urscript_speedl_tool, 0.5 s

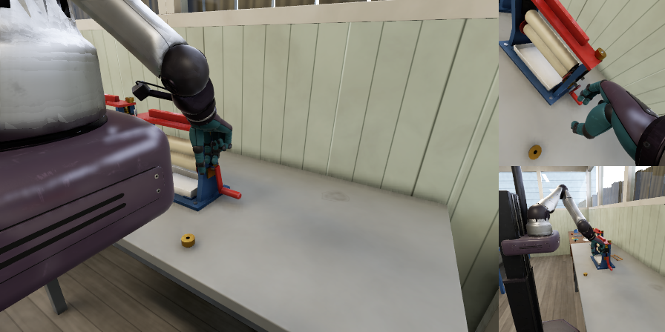R -92 238 557, 0 100 0, 21 0 98, 44, tips 14 17 124, 24 76 125, 7 76 125, -10 40 66, -21 39 59. Base. Camera 397, 1 40 92, 100 -2 0

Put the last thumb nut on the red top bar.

speedl(in_tool([0.018, -0.090, 0.093, 0.00, -0.01, -0.69]), a=5)
rq_move(138)
set_thumb([0.000, 0.000, 0.000])
set_index([0.000, 0.000, 0.000])
set_middle([0.000, 0.000, 0.000])
set_ring([0.000, 0.000, 0.000])
set_little([0.000, 0.000, 0.000])
set_base([0.000, 0.000, 0.000])
